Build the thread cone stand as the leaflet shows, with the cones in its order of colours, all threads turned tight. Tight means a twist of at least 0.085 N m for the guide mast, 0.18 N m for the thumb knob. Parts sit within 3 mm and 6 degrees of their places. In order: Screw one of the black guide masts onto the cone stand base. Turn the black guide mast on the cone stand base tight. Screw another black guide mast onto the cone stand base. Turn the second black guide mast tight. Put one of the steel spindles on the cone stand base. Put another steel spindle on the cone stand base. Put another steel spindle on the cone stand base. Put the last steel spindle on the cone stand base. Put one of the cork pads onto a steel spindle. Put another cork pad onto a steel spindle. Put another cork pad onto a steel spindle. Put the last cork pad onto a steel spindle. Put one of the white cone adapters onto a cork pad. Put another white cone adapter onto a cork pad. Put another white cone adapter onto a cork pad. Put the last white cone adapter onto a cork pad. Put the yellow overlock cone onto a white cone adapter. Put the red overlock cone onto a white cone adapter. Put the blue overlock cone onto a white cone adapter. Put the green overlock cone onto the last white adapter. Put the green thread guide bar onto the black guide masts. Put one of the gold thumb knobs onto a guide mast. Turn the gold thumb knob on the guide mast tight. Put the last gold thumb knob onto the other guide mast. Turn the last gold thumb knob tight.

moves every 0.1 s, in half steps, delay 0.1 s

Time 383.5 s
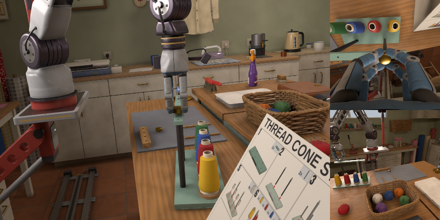C516 R507553446500600500473500404003t519491646i518509645m482508645r482492645e449430489

R502498499499626498500m500495498r500505498
R503500497500626500500t499505498
R501498498500626500500t499506497i500493497m500492497r500506497
R501498498499626498500r500507497
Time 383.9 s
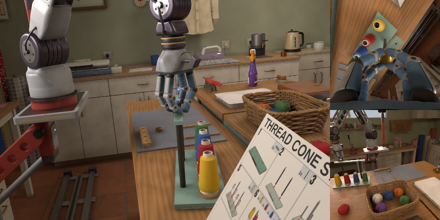C516 R507553446499600500409500458003t518491646i518510645m482509645r482493644e449430488

R501498498499622498500
R501498498500604500500
R501498498500580500500t500507497i501492496m501491496
R499498498500546500500
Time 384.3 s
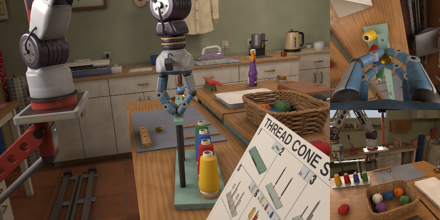C516 R507553446500600500404500529003t519491645i518510645m482509645r482494644e449430488

hold
hold
hold
R500498500498494501500t500503498i500496498m500495498r500503498
R500498500498490501500t500499500i500499500m500499500r500501500
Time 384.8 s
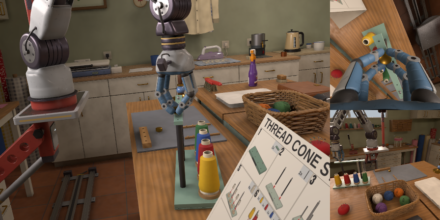C516 R507553446500600500407500537003t519492645i518510645m482509645r482493644e449430488

R499498498500488500500i500501500m500501500r500499500
R501498498500490500500
R499500498500490500500t500499500m500501500r500499500
R500500500500486500500t500498500i500500499m500501500
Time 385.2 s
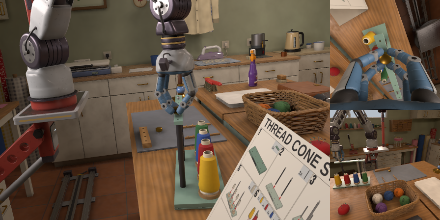C516 R507553446500600500405500530006t519491645i518513646m482510646r482492645e449430489

R499500498500466500500t500495500i500503499m500505500r500496500
R500500500500442500500t500495500i500504499r500496499
R499500498500412500500m500506500
R500500500500388500500t500499500i500501500r500499500
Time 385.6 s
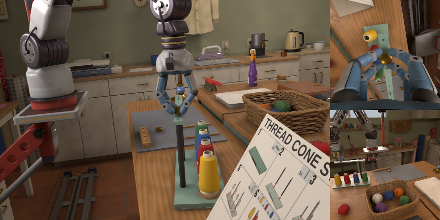C516 R507553446500600500400500502014t519486645i518516645m482514645r482488644e449430488

R500500500500376500500t500501500i500498500m500502500
R498500501500374500500m500499500
R498500501498376501500
R500500500498376501500m500498500
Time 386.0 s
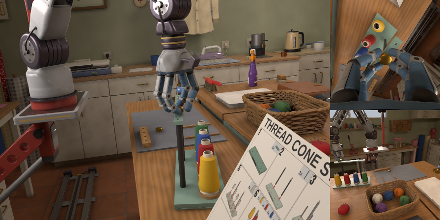C516 R507553445500600500432500426012t519486645i518515644m482516645r482487645e448429489

R500500500500374500500
R499500498501374502500
R500500500501376502500r500502499
R502500499500376500500
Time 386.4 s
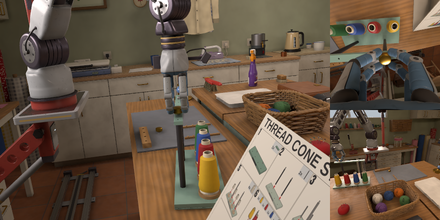C516 R507553445500600500512500401012t519486645i518514644m482515645r482487645e449430489

R500500500500374500500
R500500500500374500500r500503499
R500500500500374500500
R500500500500374500500
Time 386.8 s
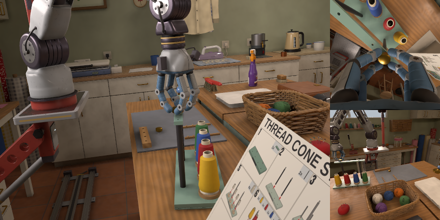C516 R507553446500600500584500445012t519486645i518514644m482514645r482487644e448429488

R500500500500374500500
R500500500498376501500r500501500
R500500500498376501500
R500500500501374502500
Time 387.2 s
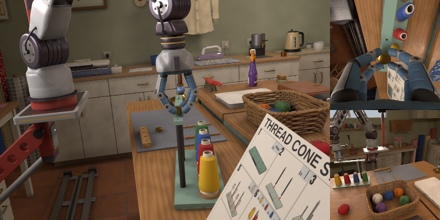C516 R507553445500600500596500528012t519486645i518514644m482514645r482489644e448429489

R502500499501374502500r500499500
R502500499500376500500
R500500500500376500500
R500500500500374500500
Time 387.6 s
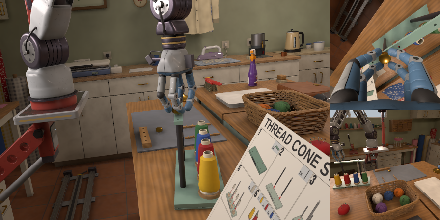C516 R507553445500600500530500595012t519486645i518514645m482514645r482488644e449430488

R500500500498374501500
R500500500498378501500i500499500
R500500500500396500500i500498500
R500500500500420500500
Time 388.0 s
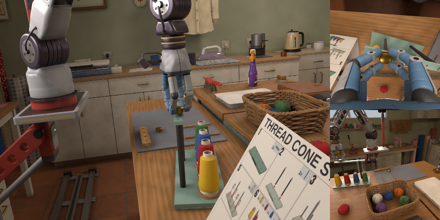C516 R507553445500600500458500591013t519486645i518515645m482514645r482488644e449430489

R500500500500456500500i500498500
hold
R500500500500498500500
hold
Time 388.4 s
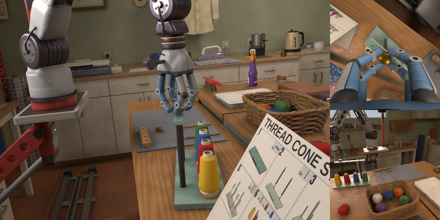C516 R507553446500600500435500576012t519486645i518514645m482514645r482488644e448430488

hold
R500502500500504500500t499501501i500503501m500499501r500498502
R500500500500508500500t499502501m500498501r500499502
R500500500500510500500t499503501i500503501m500497501r500500502
R500500500500510500500m500497501r500503501
